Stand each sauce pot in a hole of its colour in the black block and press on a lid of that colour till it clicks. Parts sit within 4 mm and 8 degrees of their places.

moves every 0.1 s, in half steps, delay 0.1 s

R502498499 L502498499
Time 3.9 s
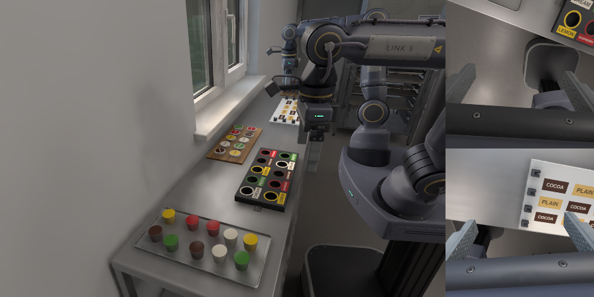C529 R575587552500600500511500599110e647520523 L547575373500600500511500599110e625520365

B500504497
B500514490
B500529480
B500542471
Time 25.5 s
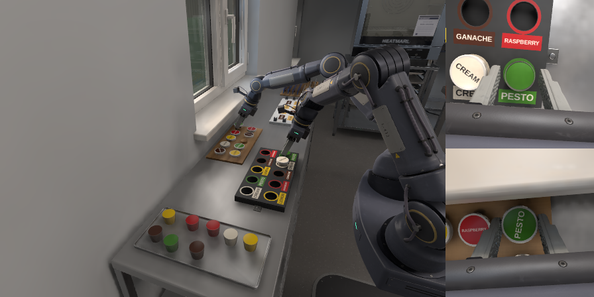C529 R519629541461591515536500593045e607552496 L560626470468594513536500593049e590533394

R526458455 L474462433
R535470444 L466474414
R539484434 L461488405
R540492432 L460496399
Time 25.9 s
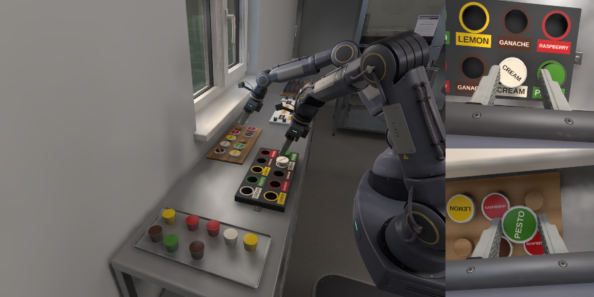C529 R524623532461591515536500593045e613544492 L555621455468594513536499593049e588527383

R542498431 L459498397
R542498431 L459498395
R542498429 L459500395
R544498429 L458500394
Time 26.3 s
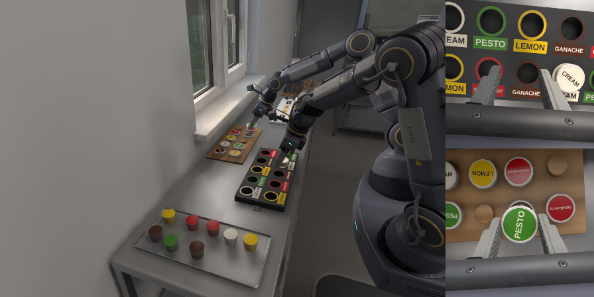C529 R534623515461591515536500593045e622532484 L544621431468594513536499593049e586521363

R542498429 L459498395
R542498431 L459498395
R542498431 L459500397
R542498431 L459500397
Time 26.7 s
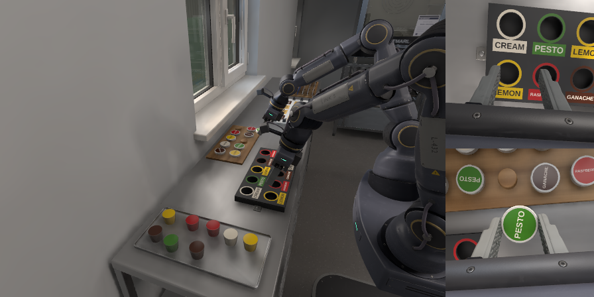C529 R542623502461591515536500593045e628527479 L536621411469594513536499593049e586520350

R542498431 L459498397
R544498431 L459498395
R543498433 L459498397
R541498434 L460500399
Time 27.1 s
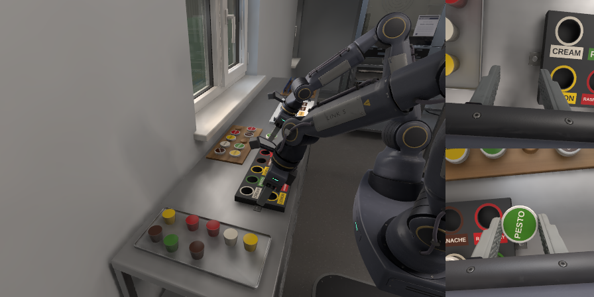C529 R552623486461591515536500593045e637521471 L526621387469594513536499593049e590520334

R541500434 L460500401
R538500439 L465498408
R531500451 L472498427
R523498464 L478498448
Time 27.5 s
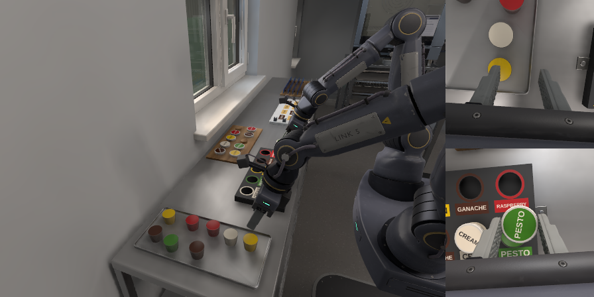C529 R560623473461591515536500593045e643519468 L518621367469594513536499593049e592520328

R513498481 L490498472498500501500
hold
hold
hold
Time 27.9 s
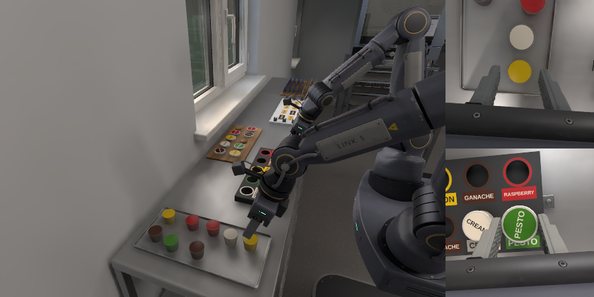C529 R561623471461591515536500593045e644519467 L517621364468594512536500593049e592520328

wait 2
L502500501
R502500501 L503500503
hold
L502498501
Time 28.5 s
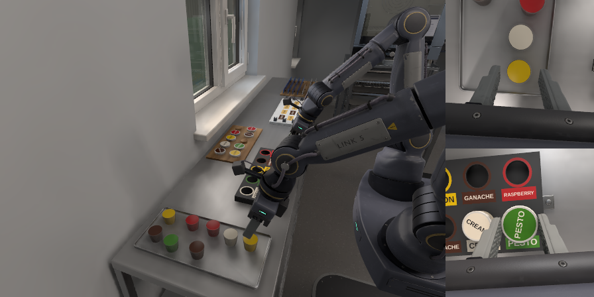C529 R561623471461591515536500593045e644519467 L517621364468594512536500593049e592520328

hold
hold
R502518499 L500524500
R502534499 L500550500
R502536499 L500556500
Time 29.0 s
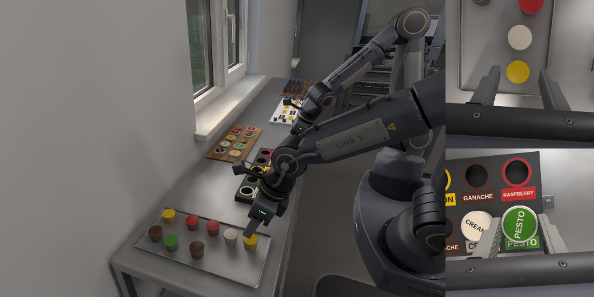C529 R561625471461591515536500593045e640519467 L517624365468594512536500593049e589521330

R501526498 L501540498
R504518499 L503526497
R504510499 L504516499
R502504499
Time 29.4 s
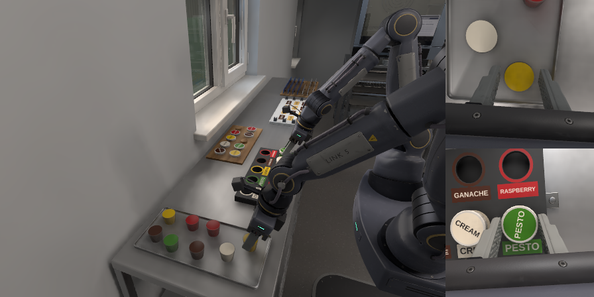C529 R561631471461591515536500593045e637519466 L516633364468594512536500593049e584522332

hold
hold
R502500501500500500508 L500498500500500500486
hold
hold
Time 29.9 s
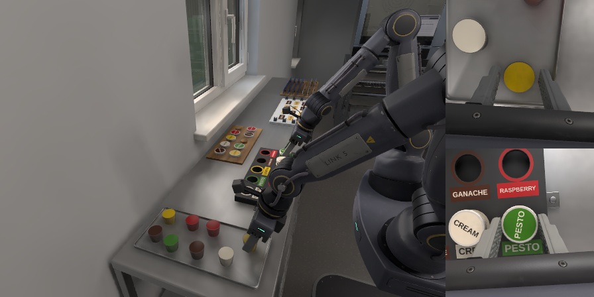C529 R561631471461591515536500593045e636519466 L516633364469594512536500593049e584522332

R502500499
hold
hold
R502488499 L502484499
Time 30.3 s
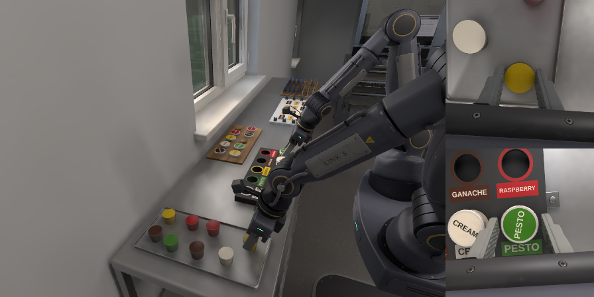C529 R561631471461591515536500593053e636519466 L516633364469594512536500593038e584522332

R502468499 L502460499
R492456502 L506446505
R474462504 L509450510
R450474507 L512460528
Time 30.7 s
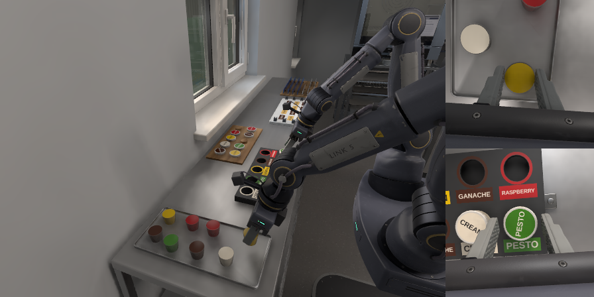C529 R561626471461591515536500593053e641519467 L517627365468594512536500593038e588521330

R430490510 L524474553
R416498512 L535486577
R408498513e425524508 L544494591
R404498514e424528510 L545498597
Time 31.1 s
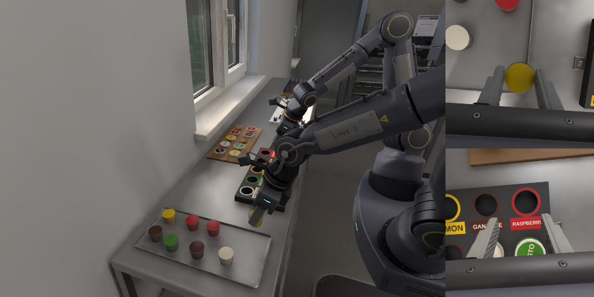C529 R543623473461591515536500593053e627523468 L522620378468594512536500593038e591520332

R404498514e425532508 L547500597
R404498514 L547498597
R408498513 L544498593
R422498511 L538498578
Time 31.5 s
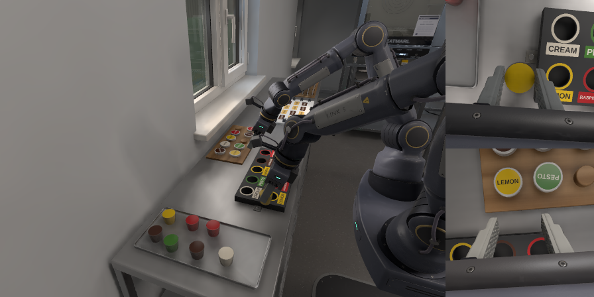C529 R525623476461591515536500593053e615528469 L531621396468594512536500593038e589519339

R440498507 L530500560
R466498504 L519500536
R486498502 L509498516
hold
